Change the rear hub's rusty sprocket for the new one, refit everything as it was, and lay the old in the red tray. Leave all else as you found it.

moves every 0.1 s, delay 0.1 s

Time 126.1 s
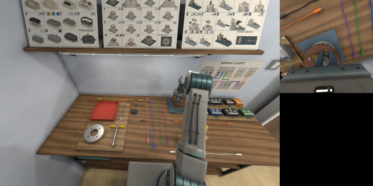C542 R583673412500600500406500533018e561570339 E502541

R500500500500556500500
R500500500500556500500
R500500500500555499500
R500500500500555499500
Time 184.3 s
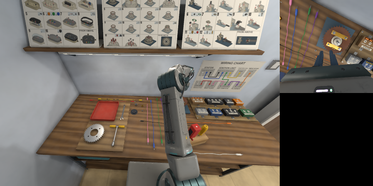C542 R581652410499600500590501544020e535570342 E502541

R532533502501525499500
R520536501501518500500
R509532500501511500500
R504525499500506499500
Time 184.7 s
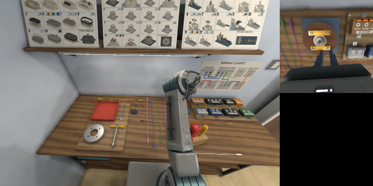C542 R597664411500600500600500503020e543581348 E502541

R500518500
R499511500
hold
R500500500
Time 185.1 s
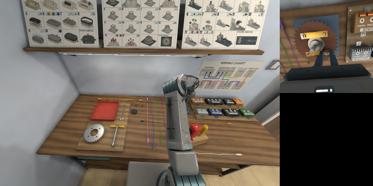C542 R599674411500600500600500495020e543585350 E502541

hold
R500500500
R500500500500499500480
R500500500500497500500
R500500500500490500500
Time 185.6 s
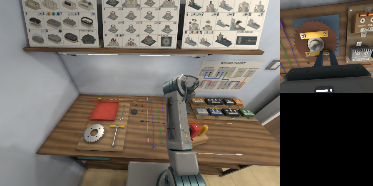C542 R599674411500600500600500496020e543585350 E502541

R500500500500479501500e502499499
R500500500500466501500
R500500500500453500500
R500500500500446500500
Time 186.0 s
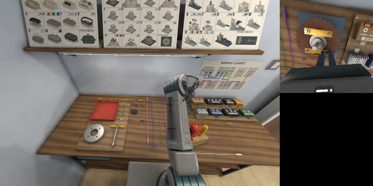C542 R599674411500600500597500525012e544584350 E502541

R500500500500445501500
R499500500500445501500
R499500500500444501500
R499500499500444501500
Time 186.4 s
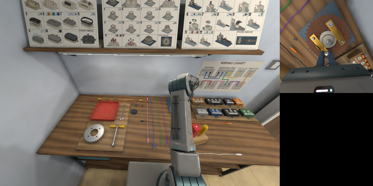C542 R599674411500600500549500587012e549581347 E502541

R499500499500444501500
R499500499500444501500
R499500499499444501500e511496496
R499500499499444500500
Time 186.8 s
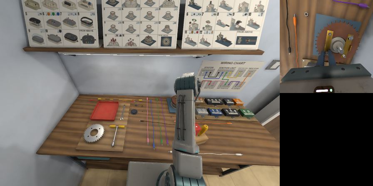C542 R599674411500600501478500598012e555577345 E502541

R499500499499444500500
R499500499500444501500
R499500499499445501500
R499500499499445500500
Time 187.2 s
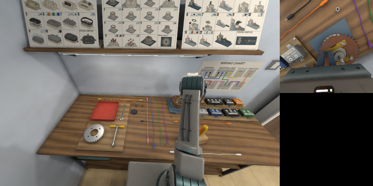C542 R599674411500600501409500540012e560576343 E502541

R499500499500444500500
R499500499500444501500
R499500499499444501500
R499500499499444500500
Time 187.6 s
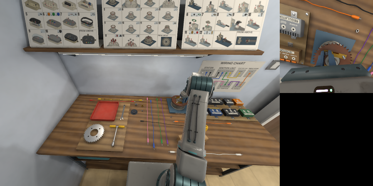C542 R599674411500600501405501470012e566574340 E502541

R500500499499444500500
R500500499500444501500
R500500499500445501500
R499500499500445501500e511502495
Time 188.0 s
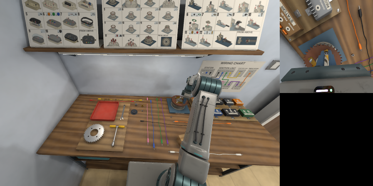C542 R599674411500600500468500405012e573574337 E502541

R499500499499444500500
R499500499499456500500
R499500499500479500500
R499500499500495501500
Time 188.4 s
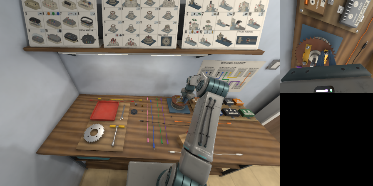C542 R599673411500600500542500409012e577574335 E502541

hold
hold
R500500499500503500510
R500500499500507500506
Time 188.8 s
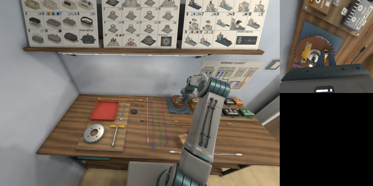C542 R599673411500600500546500411012e578575335 E502541

R500500499500516500500
R500500500500527500500
R500500500500541500500
R499500501500551500500
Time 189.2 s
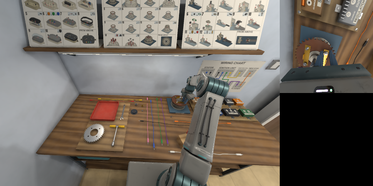C542 R599674411500600500525500403018e576574336 E502541

R500500500500555500500
R500500500500556500500
R500500500500556500500
R500500500500556500500
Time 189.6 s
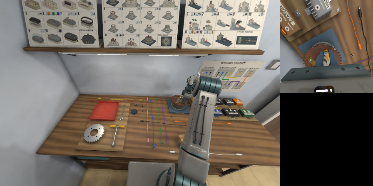C542 R599674411500600500449500414018e571574338 E502541

R500500500500556500500
R500500500500556500500
R500500500500556500500
R500500500500555500500
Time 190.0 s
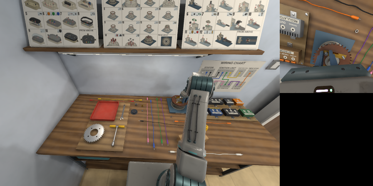C542 R599674411500600500402500480018e565574340 E502541

R500499500500555500500
R500500500500556500500
R500500500500556500500
R500500500500556500500e483506508
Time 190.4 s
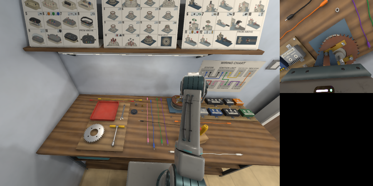C542 R599673411500600501419499558018e559575343 E502541

R500500500500556500500
R500500500500556500500
R501500499500556500500
R501500500500555500500
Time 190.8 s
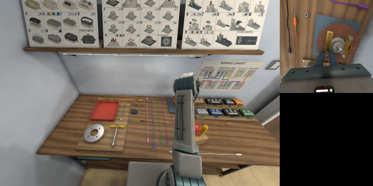C542 R599674411500600500488500599018e553578346 E502541

R499500500500555500500
R500500500500556500500
R500500500500556500500
R500500500500554500500
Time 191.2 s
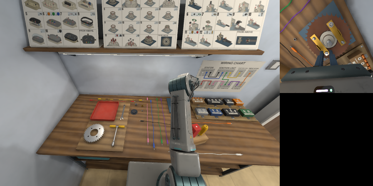C542 R599674411500600500565500576018e548581348 E502541

R500500500500547500500
R500500500500538500500
R500500500500529500500
R501500500499522499482
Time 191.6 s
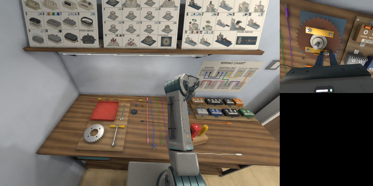C542 R599674411499600501599500517018e544584349 E502541

R500500500
R500500500500499500500
R500500500500485500500e500499499
R500500500500472500500
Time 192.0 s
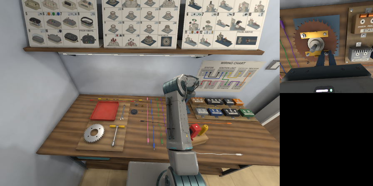C542 R599674411500600500600500499012e544585350 E502541

R500500500500459500500
R500500500500449501500
R500500500500445501500
R499500500500445501500
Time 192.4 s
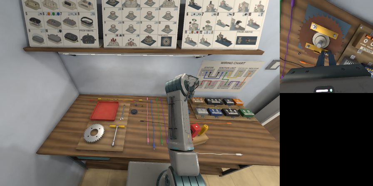C542 R599674411501600500590500543012e546583349 E502541

R499500500500444501500e509493495
R499500499500444501500
R499500499500444500500
R499500499500444500500
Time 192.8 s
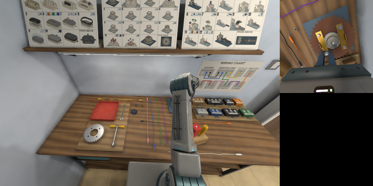C542 R599674411500600500529500596012e551579347 E502541

R499500499499444501500
R499500499499445501500
R499500499499445501500
R499500499500444500500
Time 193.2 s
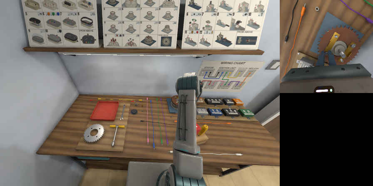C542 R599674411500600500441500581012e556577344 E502541

R499500499500444500500
R499500499499444501500
R499500499499444501500
R499500499499444500500
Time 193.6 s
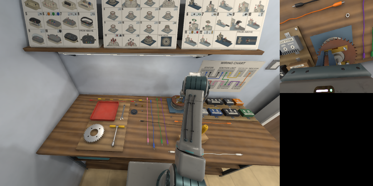C542 R599673411500600500401500511012e562575341 E502541

R499500499500444500500e511498495
R499500499500444501500
R499500499499444501500
R500500499499444501500
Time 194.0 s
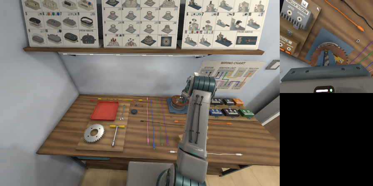C542 R599673411500600500425501434012e568574339 E502541

R500500499500445500500
R500500499500445500500
R499500499500444501500
R499500499499448501500
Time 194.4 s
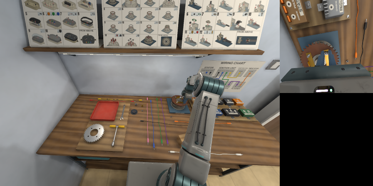C542 R599673411500600500497500400012e574574336 E502541

R499500499500467500500
R499500499500488500500
hold
hold
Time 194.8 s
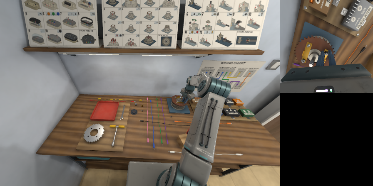C542 R599673411500600501546500411012e578574335 E502541

R500500499500503501510
R500500499500507501506
R500500500500517500500
R500500500500528500500
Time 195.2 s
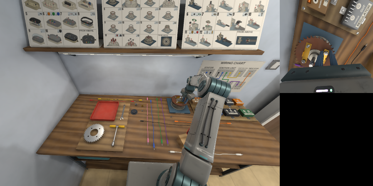C542 R599673411500600500540501408018e578574335 E502541

R499500500500540500500
R500500500500550500500
R500500500500555500500
R500500500500556500500
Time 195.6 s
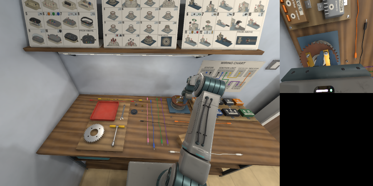C542 R599673411500600500478500402018e574574336 E502541

R500500500500556500500
R500500500500556500500e482501508
R500500500500556500500
R500500500500556500500
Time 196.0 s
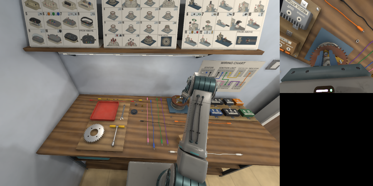C542 R599673411500600501413500451018e567574339 E502541

R501500500500556500500
R501500500499556500500
R499499500499555500500
R499500500500555500500
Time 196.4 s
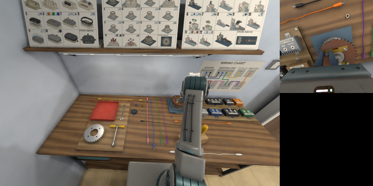C542 R599673411500600500405500531018e561575342 E502541

R500500500500556499500
R501500500500556499500
R500500500500556500500
R500500499501556500500
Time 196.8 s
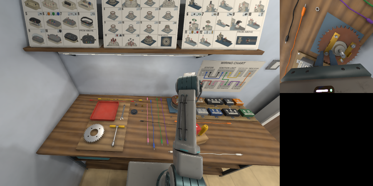C542 R599673411500600500458500591018e556577344 E502541

R500500500500556500500
R500500500500556500500
R500500500500556500500
R500500500500556499500e485509507
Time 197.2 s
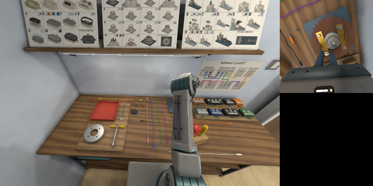C542 R599673411500600500539500592018e551579347 E502541

R500500500500555499500
R500500501500554500500
R501500500500547500500
R500500500500538500500
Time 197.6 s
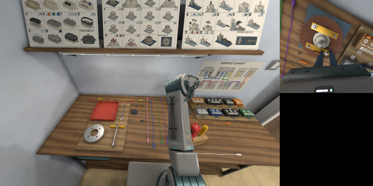C542 R599674411500600500593500536018e546583349 E502541

R499500500500529500500
R500500499500522500482
hold
R500500500500498500500
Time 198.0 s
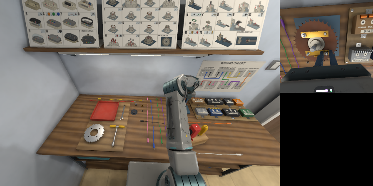C542 R599674411500600500600500499018e544585350 E502541

R500500500500484500500
R500500500500473500500
R500500500500460500500e504495497
R500500500500449500500
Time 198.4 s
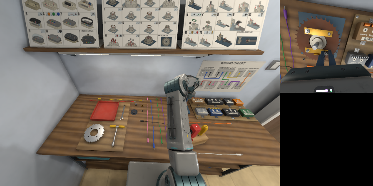C542 R599674411500600500598500518012e545584350 E502541

R500500500500445500500
R499500500500444501500
R499500500500444501500
R499500500500444501500
